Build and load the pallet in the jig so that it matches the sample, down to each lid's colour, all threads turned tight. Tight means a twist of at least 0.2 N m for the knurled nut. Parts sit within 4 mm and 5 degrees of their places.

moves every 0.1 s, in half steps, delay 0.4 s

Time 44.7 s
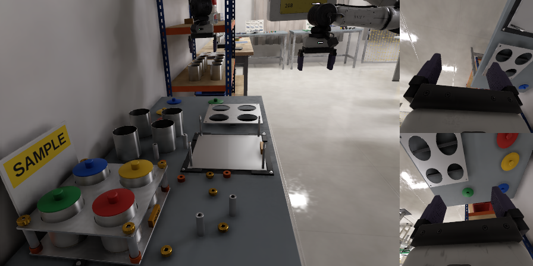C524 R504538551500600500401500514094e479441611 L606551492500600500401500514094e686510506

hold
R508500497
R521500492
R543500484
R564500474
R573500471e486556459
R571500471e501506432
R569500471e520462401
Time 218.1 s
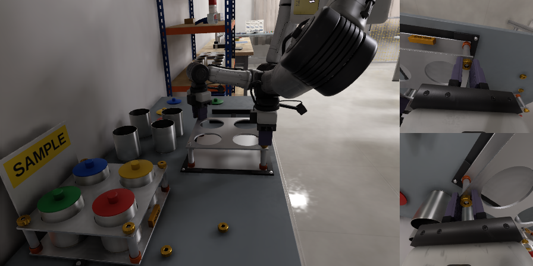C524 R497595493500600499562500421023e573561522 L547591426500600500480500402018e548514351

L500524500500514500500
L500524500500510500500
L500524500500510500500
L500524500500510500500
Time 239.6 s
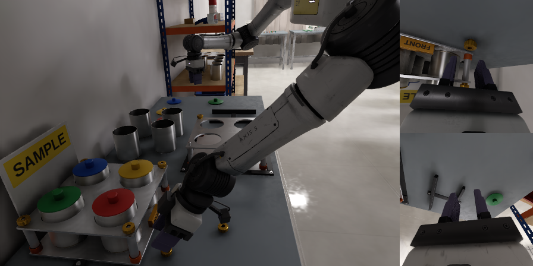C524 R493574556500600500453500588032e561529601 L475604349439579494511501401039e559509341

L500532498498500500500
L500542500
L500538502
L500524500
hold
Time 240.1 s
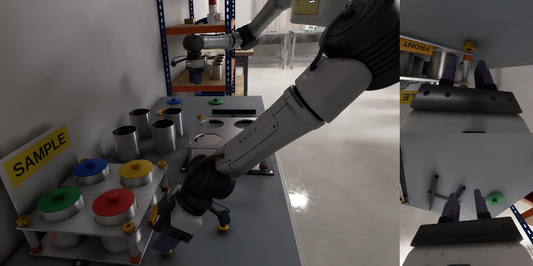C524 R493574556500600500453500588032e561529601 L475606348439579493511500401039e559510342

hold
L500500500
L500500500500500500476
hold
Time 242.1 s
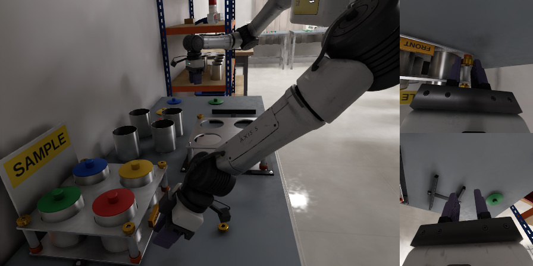C524 R493574556500600500453500588032e561529601 L475602350439579491514500401023e561509341

L570492618498416500500
L572496617500416498500
L574496621500416498500
L574496621500418500500
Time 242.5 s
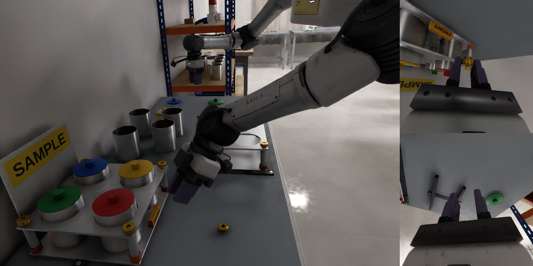C524 R493574556500600500453500588032e561529601 L485589366448579468553500415023e563508339

L572496621500420500500e457568593
L563496606500428498500e425514576
L551496589500440498500e408474562
L546494576498444498500e419468554
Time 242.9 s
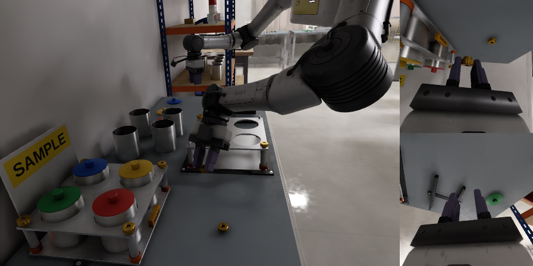C524 R493574556500600500453500588032e561529601 L500587390475579444591501459023e555523352

L558496593500436498500e436486565
L568496616502426498500e449502573
L571494630502418500500e457506575
L571494632500416500500e461500570
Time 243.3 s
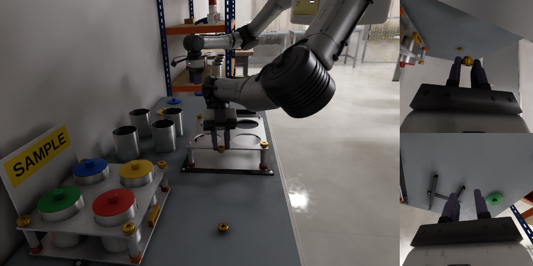C524 R493574556500600500453500588032e561529601 L513586412504579439600501508023e542528368

L571494632500416498500e462492566
L572494634502416498500e472496559
L570494636502416500500e495518549
L570494634502416500500e516540541
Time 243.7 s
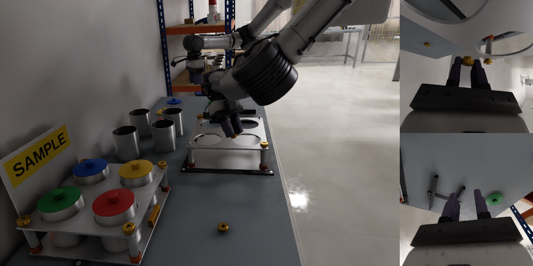C524 R493574556500600500453500588032e561529601 L526585434533579448584501554023e531527381

L562494620502424498500
L551494603502436498500e537552528
L534498575502452500500
L523500550502468500500
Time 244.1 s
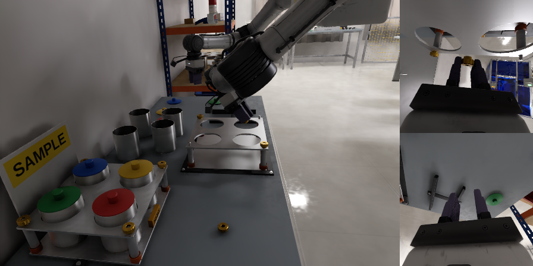C524 R493574556500600500453500588032e561529601 L540583460556579475540501592023e526527393

L511500525500484500500
hold
L500500504
hold
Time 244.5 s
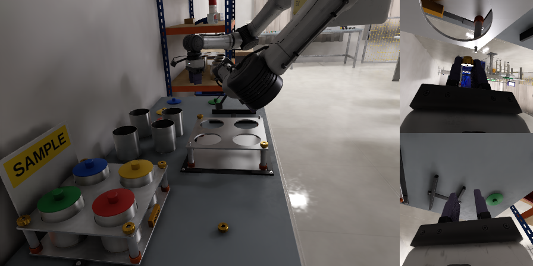C524 R493574556500600500453500588032e561529601 L551582481562579502496500600023e532537399

hold
hold
hold
hold
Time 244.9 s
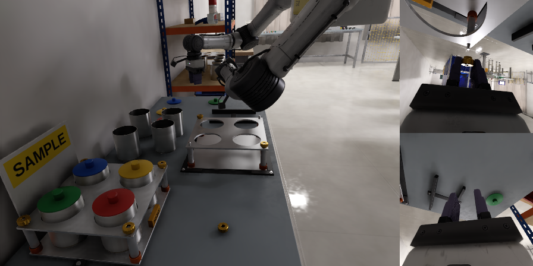C524 R493574556500600500453500588032e561529601 L553582484561579506489500599023e533538400

hold
L510508501
L520518502
L526524503
L524524504
L514520503
L504518502
L500516500
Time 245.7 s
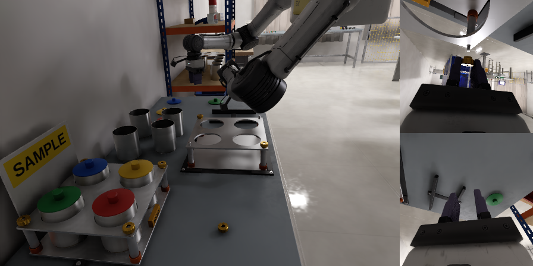C524 R493574556500600500453500588032e561529601 L556585485561579506490500599023e535540401

L500516500
L500510500
hold
hold
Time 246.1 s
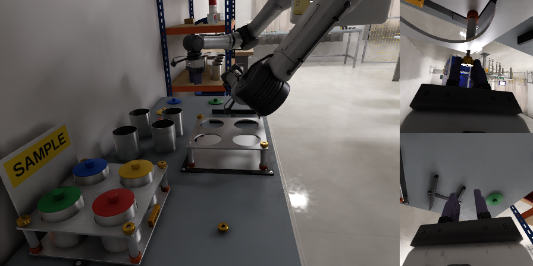C524 R493574556500600500453500588032e561529601 L558589485561579506490500599023e537542402

L500502500500498500510
L500502500500498500509
hold
hold
hold
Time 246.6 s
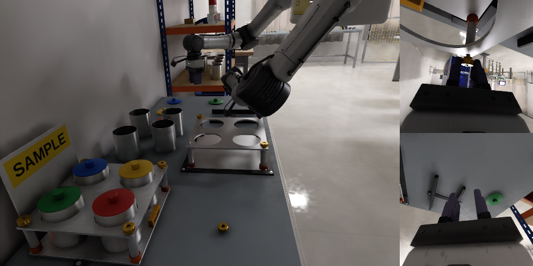C524 R493574556500600500453500588032e561529601 L558590485561579506489500599023e537542402

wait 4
L500488500500500500507
L500472498
L497448494500500502500
L493434487
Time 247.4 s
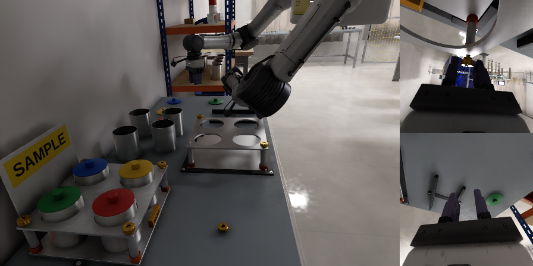C524 R493574556500600500453500588032e561529601 L558591485561579507489500599032e537542401

L484444461501502506500
L473468432499500510500
L462496401497500514500
L454516382498500518500
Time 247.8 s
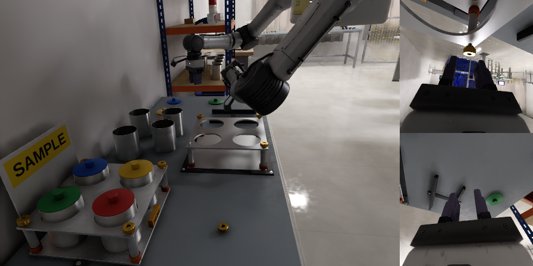C524 R493574556500600500453500588032e561529601 L557581484560579507489500599039e535539399

L451526374498500518500
L451528372498500518500e530450395
L449526374496500520500
L447524373496500520500
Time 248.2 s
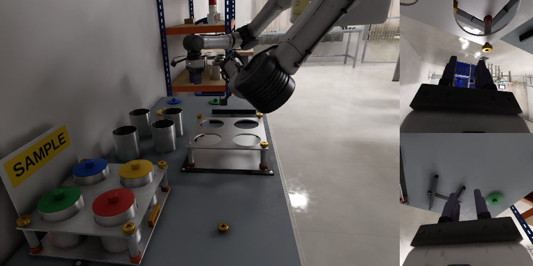C524 R493574556500600500453500588032e561529601 L550579466552585506489500599039e536532382

L449524374498500520500
L451526374498500520500
L449526374496500520500
L449526374496500519500
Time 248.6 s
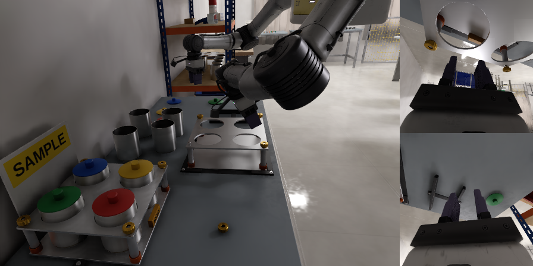C524 R493574556500600500453500588032e561529601 L541583442541591505489500599039e541525366

L449526374498500518500
L449526372498500520500e542456456
L449524372498500520500
L447522375496500520500
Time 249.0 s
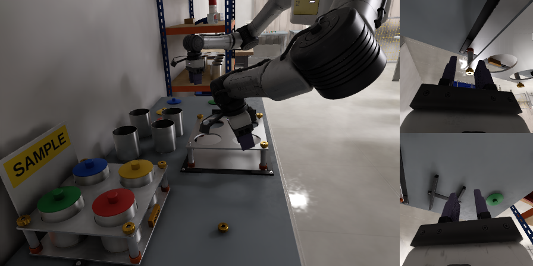C524 R493574556500600500453500588032e561529601 L530589416528596503489500599039e551515349

L449524376496500520500
L452526382498500520500
L460536402498500516500
L473546428499500512500
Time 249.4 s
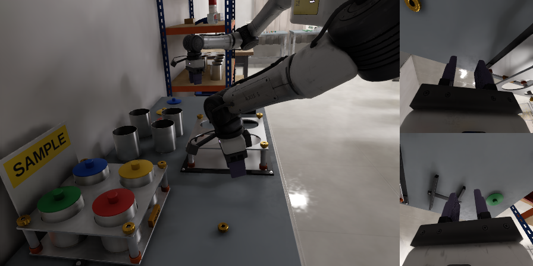C524 R493574556500600500453500588032e561529601 L519594390515599502489500599039e560506340

L484544465
L495534488
L498518500498500502500
L500508500
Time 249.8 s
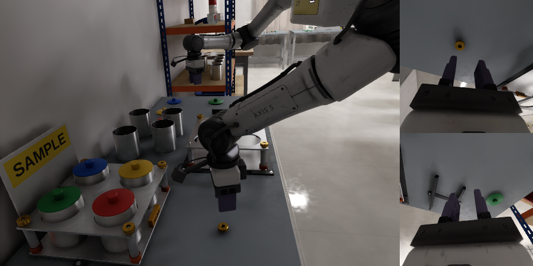C524 R493574556500600500453500588032e561529601 L510602366501600500489500599039e566504336

hold
hold
hold
L500500502
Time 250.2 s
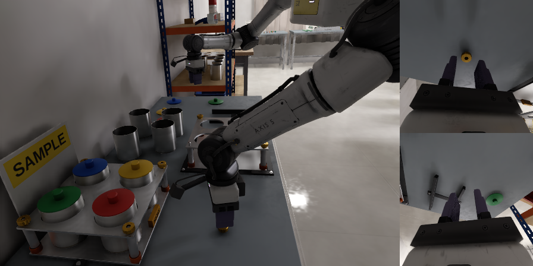C524 R493574556500600500453500588032e561529601 L509606364500600500489500599039e565506338

hold
L500498502
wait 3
L498508500
L498518500
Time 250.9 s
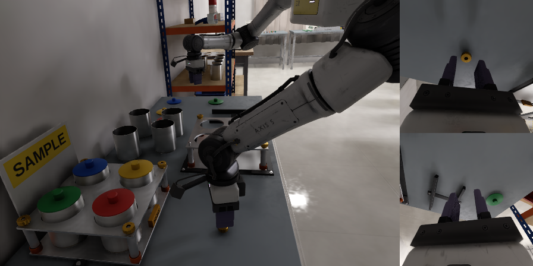C524 R493574556500600500453500588032e561529601 L509606364500600500489500599039e565507338

L500532502e487514511
L500540500
L500536500
L500524500
L502512500
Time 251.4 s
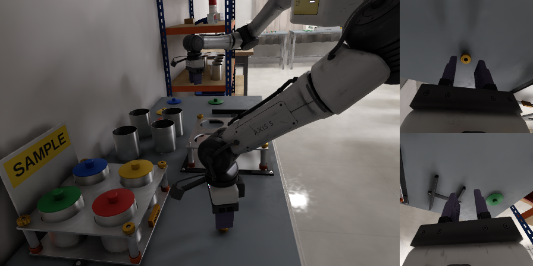C524 R493574556500600500453500588032e561529601 L509608364500600500489500599039e564508339

L500504500
hold
hold
hold
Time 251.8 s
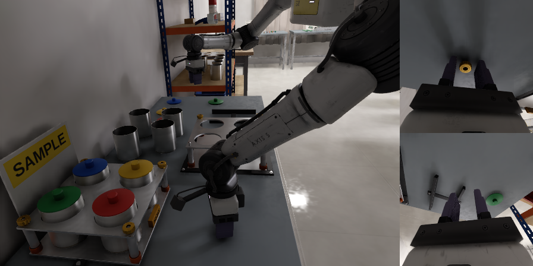C524 R493574556500600500453500588032e561529601 L509615364500600500489500599039e562511341

hold
L500500498
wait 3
L500500500500500500476
hold
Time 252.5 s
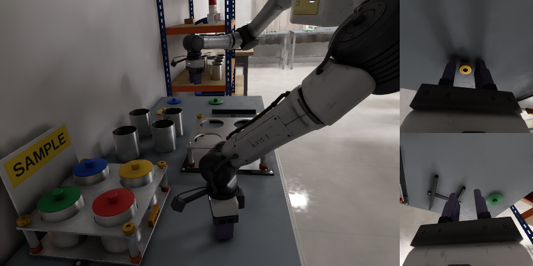C524 R493574556500600500453500588032e561529601 L509615364500600500489500599039e562511341

hold
hold
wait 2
R504502496500492500504 L500492500
R509502489500480500500 L500480500
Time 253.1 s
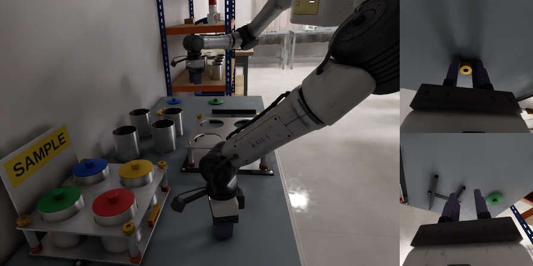C524 R493574556500600500453500588032e561529601 L509615364500600500489500599025e562511341

R521504474500456500500 L497458506500496500500
R536506458500428500500 L494434521500486500500
R549508445500406500500 L485424550500468500500
R556508438500392500500 L473434587502444500500
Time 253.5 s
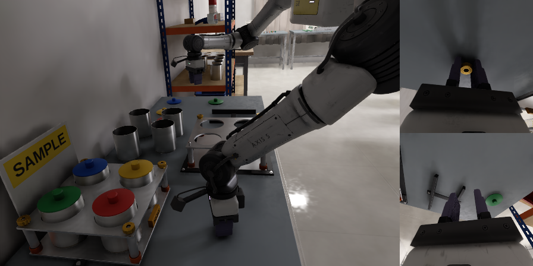C524 R494574555500600500447500585032e561529601 L509613364499600500489500599023e563510340

R558508436500384500500 L466452620502426498500e458516526
R558508436500382500500 L461464635500418498500
R558508434500382500500 L459468635500416500500
R560510434500382500500 L461468633500414500500
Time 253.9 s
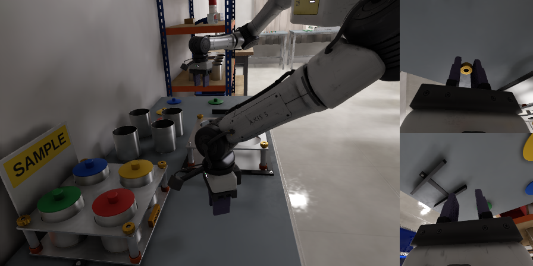C524 R501576546500600500412500548036e561528602 L507601371499600500473500596023e564506338

R559510432500382498500 L461468633500414500500
R560510434500384498500 L461468635500414500500e437540575
R559508432500382500500 L462470626500420502500
R560508434500382500500 L467474608500430502500
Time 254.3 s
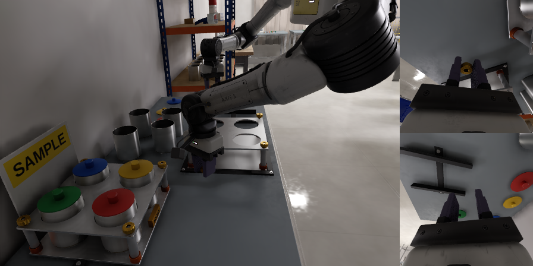C524 R515578531499600500410500456036e558528600 L498592401500600500419500559023e551514349

R559508432500382498500 L478482583502446500500
R558510434500384498500 L485488554500464500500
R559510432500382500500 L491492527500480500500
R559510432500382500500 L495498511
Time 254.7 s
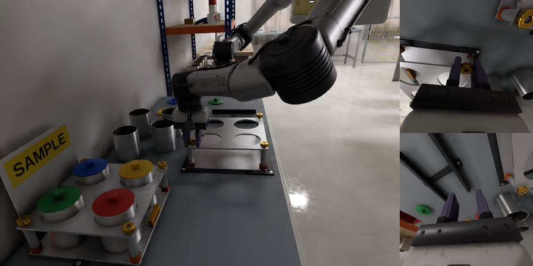C524 R527580517499600500474500403036e552529595 L490586427500600500400500507023e540522364

R559508432500384498500 L500500502
R558508434500384498500
R558508436500386500500
R554508440500394500500
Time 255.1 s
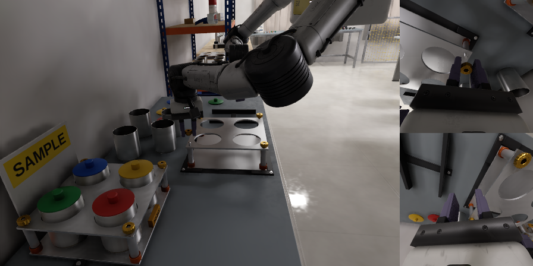C524 R538582505499600500546501411036e545530588 L488584435500600500401500489023e537525370

R543506451500414498500
R529504467500442498500e462482443
R514502482500468500500e470478463
R505500493e484486481
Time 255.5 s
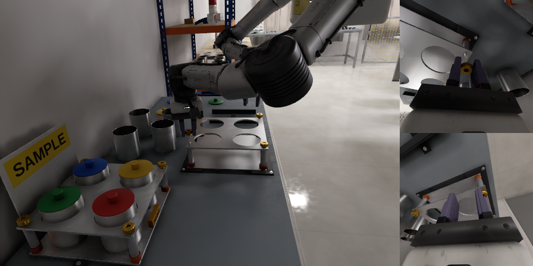C524 R550583491499600500597501474036e534530573 L488584435500600500401500489023e537525370

hold
hold
hold
hold
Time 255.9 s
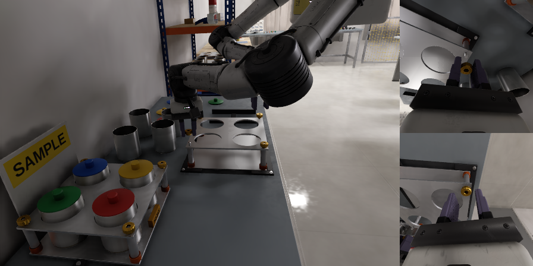C524 R555584485499600500599501512036e526527561 L488584435500600500401500489023e537525370

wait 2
R498508500 L500510498
R498518498 L500520498
R498530498500500498500 L500524498
R500538498 L500524500
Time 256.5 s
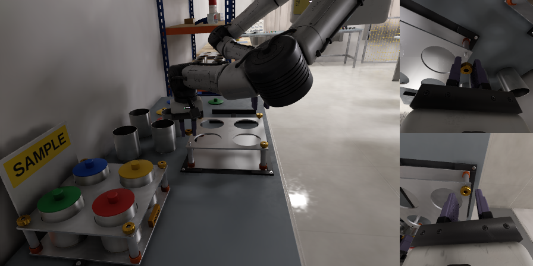C524 R556584485499600500599501511036e526527560 L488584435500600500401500489023e537525370

R498536500 L500522498
R500524500e497500492 L500520500
R500512500e491494493 L500518500
Re495496494 L500516500e498500504
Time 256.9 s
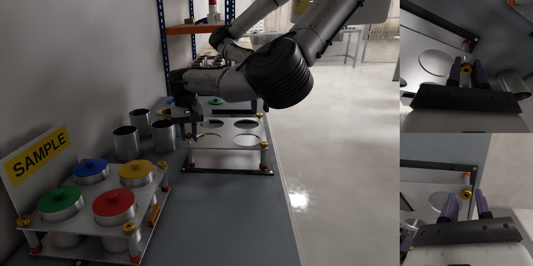C524 R555589485500600500599500511036e526528560 L488588434500600500401500490023e537526371

hold
hold
hold
R500500500500500500482
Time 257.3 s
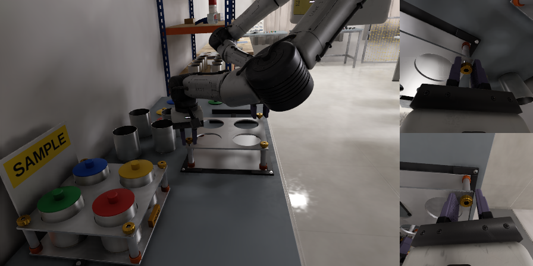C524 R555593485500600500599500511036e526529559 L488592435500600500401500489023e538528372

hold
hold
hold
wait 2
R500500500500508500500 L498502498500506500500
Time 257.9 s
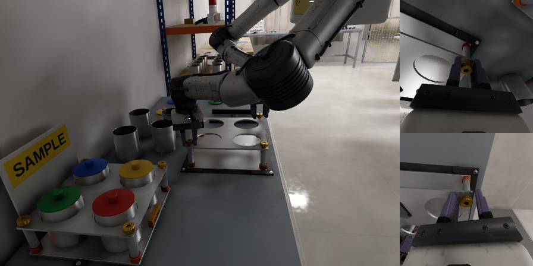C524 R555593485500600500599500511036e526528559 L488593435500600500401500490023e537527372

R500500500500548500500 L498502498500540500500
R500500498500594500500 L498502498500576500500
R500500498500620500500 L500502500500596500500
R500500498500626500500e571558525 L500502500500602500500e481474496
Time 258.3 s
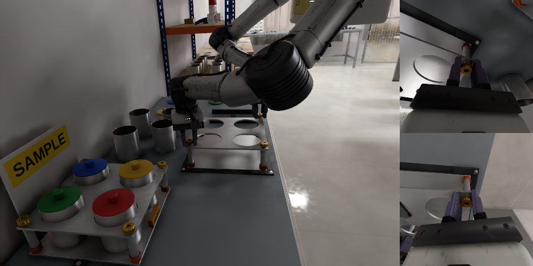C524 R555593485500600500599500511023e527529559 L488593435500600500401500490023e537527372

R500500498500626500500 L500502500500604500500
R498500500500624502500 L500502500500602500500
R498500500500624502500 L502502498500600500500
R498500500500626500500 L502502498500600500500e484476498
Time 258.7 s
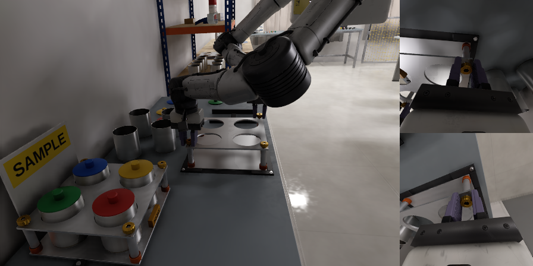C524 R555593485500600500585500447023e538538564 L488593435500600500409500541023e535523372

R498500500500626500500 L502502498498602500500
R500500500500626502500e586546495 L502502498498602500500
R500500500500624502500 L502500498500600500500
R500500500500624500500 L502500498500602500500
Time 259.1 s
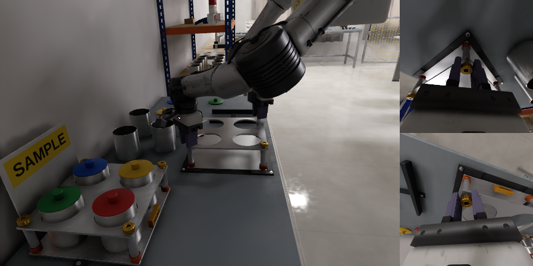C524 R555593485500600500523500403023e549546566 L488593435500600500452500588023e532520371

R502500500500624500500 L502500498498602500500e484476502
R502500500500626500500 L502500498498602500500
R502500500500626500500 L500500498500600500500
R502500500500624500500 L500500496500600500500
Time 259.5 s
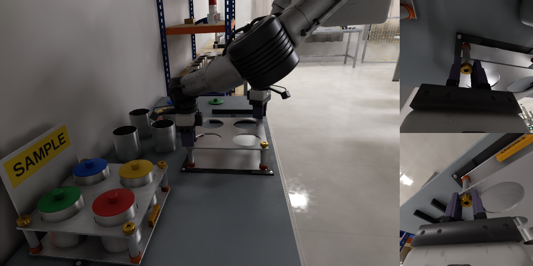C524 R555593485500600500438500422023e566555565 L488593435500600500522500598023e529516371

R502500498500624500500 L500500496498600500500e486476503
R502500498500624500500 L500500496498602500500
R502500498500624500500 L500500496498602502500
R502500498500624500500 L498500496500600502500
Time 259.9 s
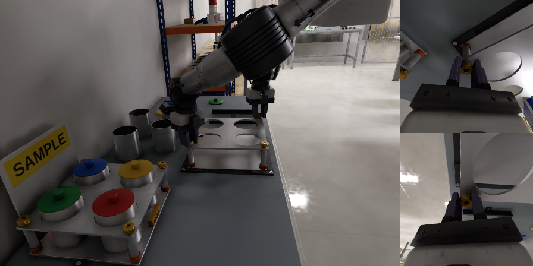C524 R555593485500600500400500500023e584562560 L488593435500600501581500558023e526512372

R502500498500624500500 L498500496500600500500e485478508
R502500498498624500500 L498500496498602500500
R502500498498624500500 L498500496498602502500
R502500498500624500500 L496500498500600502500
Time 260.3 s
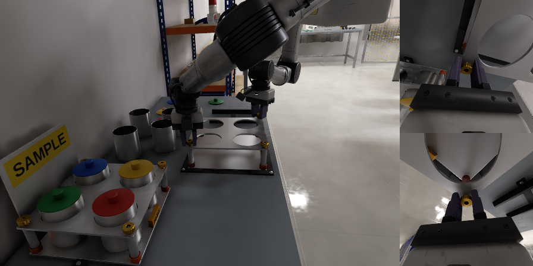C524 R555593485500600500437500578023e603565549 L488593435500600500599500490023e524507373

R502500498500624500500e565470403 L496500498500600502500
R502500498500626500500e538478438 L496500498500602502500
R502500498500624500500e516490474 L496500498500600502500
R502500498500624500500e505498493 L496500498498600502500
